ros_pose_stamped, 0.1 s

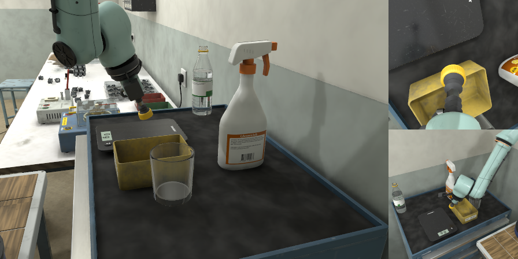R 580 262 108, 36 12 -93, 93 -5 36, 0. Camera 473 -430 347, 29 88 -37, 95 -30 1
pose: {position: {x: 0.5800, y: 0.2616, z: 0.1085}, orientation: {x: 0.702, y: 0.685, z: 0.173, w: 0.086}}
gripper: {position: 0.0000}

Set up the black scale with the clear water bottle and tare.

pose: {position: {x: 0.5755, y: 0.2379, z: 0.1159}, orientation: {x: 0.756, y: 0.628, z: 0.162, w: 0.087}}
